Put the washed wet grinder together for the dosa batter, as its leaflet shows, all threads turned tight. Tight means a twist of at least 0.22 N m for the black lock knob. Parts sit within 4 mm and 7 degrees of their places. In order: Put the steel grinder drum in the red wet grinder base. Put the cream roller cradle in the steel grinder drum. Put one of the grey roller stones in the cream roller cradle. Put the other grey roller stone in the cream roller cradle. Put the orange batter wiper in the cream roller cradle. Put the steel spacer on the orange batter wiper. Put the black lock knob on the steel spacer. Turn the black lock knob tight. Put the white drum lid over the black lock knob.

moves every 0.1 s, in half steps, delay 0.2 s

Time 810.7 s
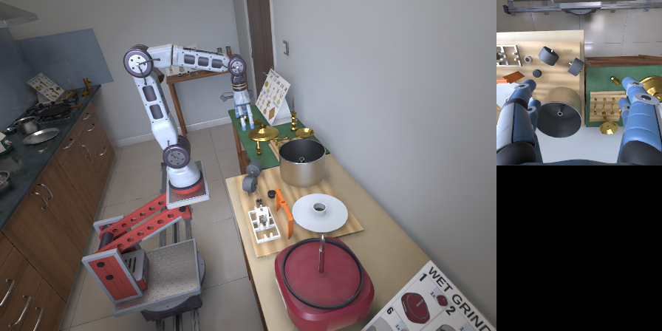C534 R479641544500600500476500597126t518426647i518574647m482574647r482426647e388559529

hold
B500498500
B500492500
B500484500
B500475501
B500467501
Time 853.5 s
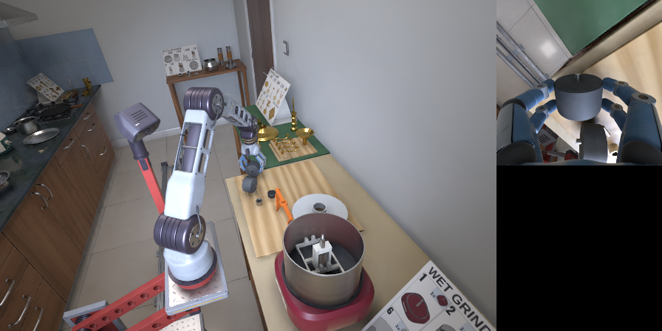C534 R482706540500600500594500466069t518457646i518542646m482542646r482457646e453587469

hold
R500488500
R500474500500502500500
R501448496500508500500
R504424491500516500500
R507404479502522499500
R511400466500528500500
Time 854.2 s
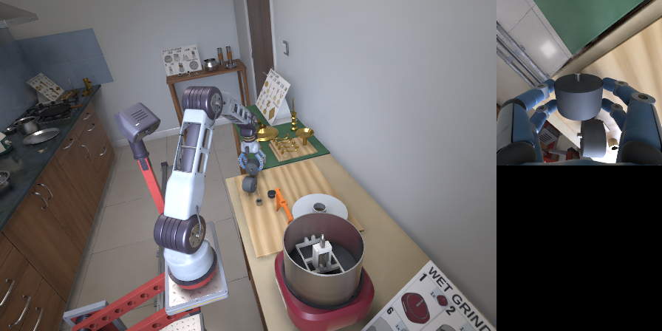C534 R482701540500600500593500464067t518458646i518541646m482541646r482458646e452585467

R515402452500530500500
R519408443500532500500
R520414432500534500500
R522422425498534501500
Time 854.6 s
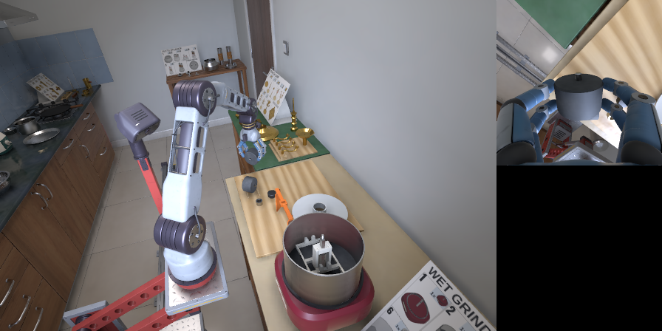C534 R484681533500600501584500447067t518458646i518541646m482541646r482458646e450576455

R525426420498534501500
R526432416498536501500
R527438413500538500500
R528442411500538500500
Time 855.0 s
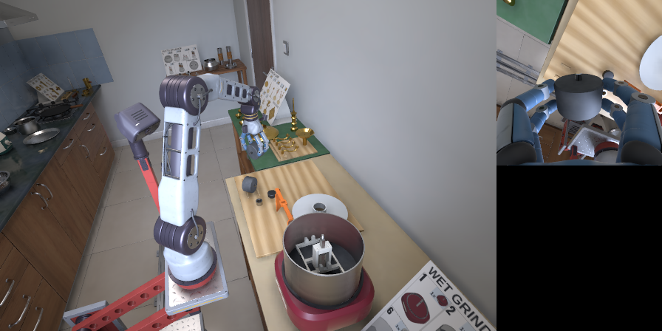C534 R488666519500600500570500429067t518458646i518541646m482541646r482458646e446567439

R529446406498538501500
R529448406498540501500
R529454406498540501500
R530456404498540499500
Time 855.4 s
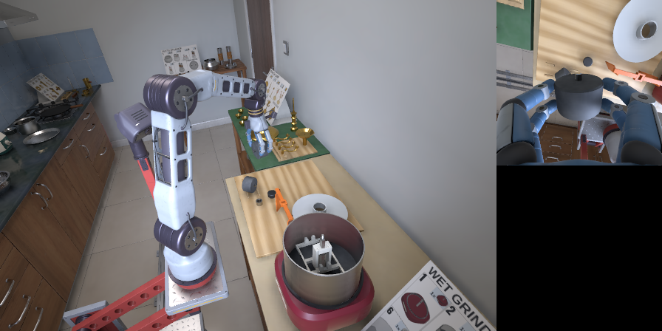C534 R495652497500600501544501410067t518458646i518541646m482541646r482458646e441562424

R532460401498542499500
R530460402500542500500
R532464401500540500500
R531466399498540499500
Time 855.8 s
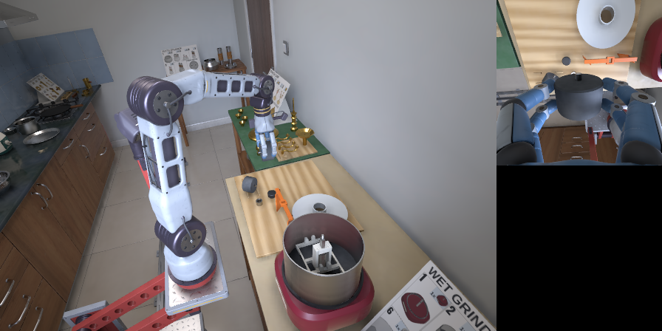C534 R501643476500600500515500401067t518458646i518541646m482541646r482458646e435560412

R531470397498542499500
R533472397498542501500
R533476399498542501500
R533478399498540501500
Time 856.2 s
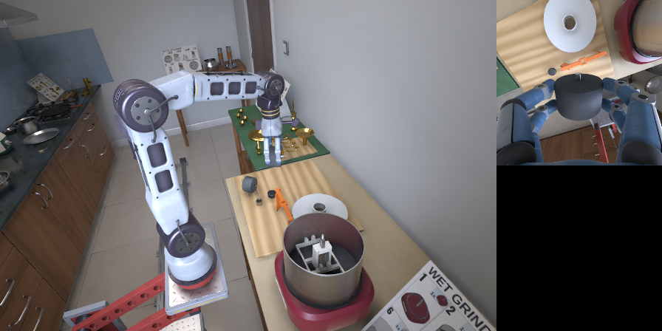C534 R508636455500600501483501401067t518458646i518541646m482541646r482458646e429559404

R533480397498540501500
R534482394498540499500
R534484394498540499500
R535488396498538501500
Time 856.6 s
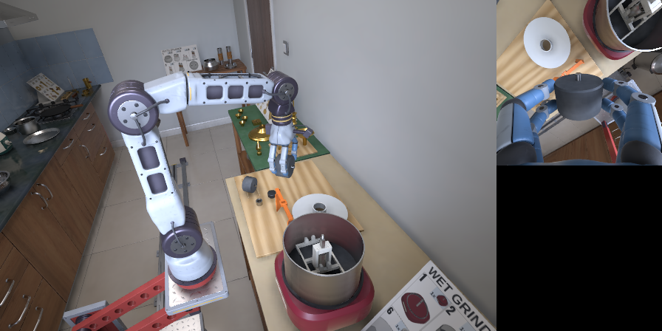C534 R515632432499600501454500411067t518458646i518541646m482541646r482458646e426559403

R535494396498538501500
R534496394498538499500
R534502394498536499500
R534506394499534498500
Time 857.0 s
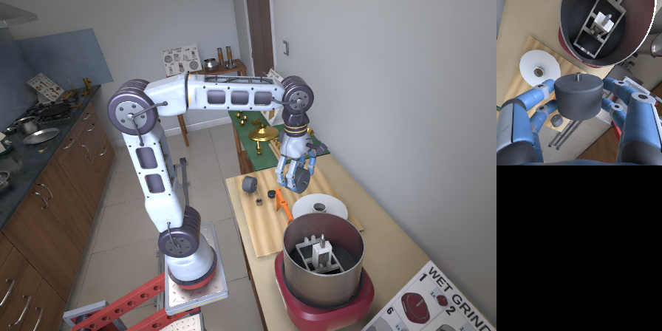C534 R522629410499600501430500429067t518458646i518541646m482541646r482458646e428559403

R535512396500534500500
R533520397498532501500
R532534401498530501500
R530546410498530499500
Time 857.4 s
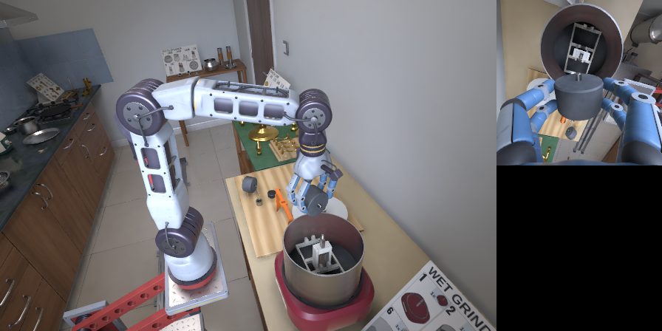C534 R529631387500600501413501450067t518458646i518541646m482541646r482458646e436559401

R524562433498526501500
R516572456498522501500
R510568476
R502554493499504498500
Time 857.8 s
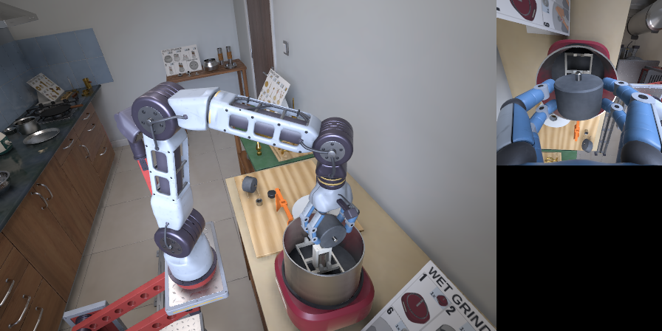C534 R535641368500600501405500470067t518458646i518541646m482541646r482458646e446561396

R500536500
R500520500
R500508500
hold
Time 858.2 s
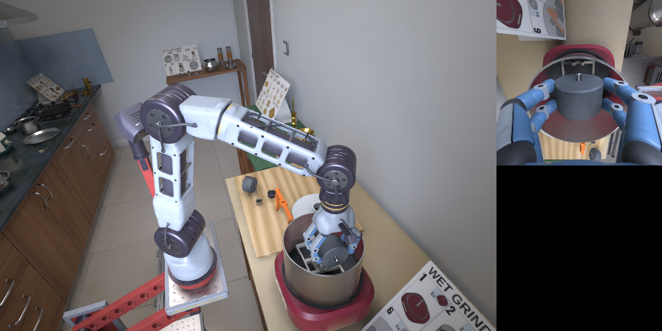C534 R536654366500600501403500476067t518458646i518541646m482541646r482458646e451562394

hold
hold
R502506501
R502518501
R502532501
